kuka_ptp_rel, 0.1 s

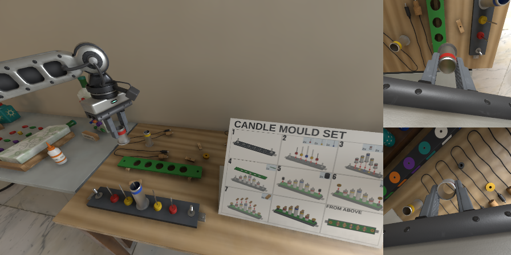R joints 113 70 -121 52 -78 62 0, 512 -645 950, 41 -15 -90, -35 -94 0, 28. L joints 115 74 -101 111 -79 99 -61, 380 347 991, 0 0 -100, -99 14 0, 29. Torso joints 356. Base. Camera 124 27 1246, 78 25 -58, 30 -95 0

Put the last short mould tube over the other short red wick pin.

R: PTP_REL {A1 3.91, A2 1.26, A3 0.69, A4 4.11, A5 -2.53, A6 3.54, A7 1.54}
R: GRIP(18.4)
L: GRIP(18.8)
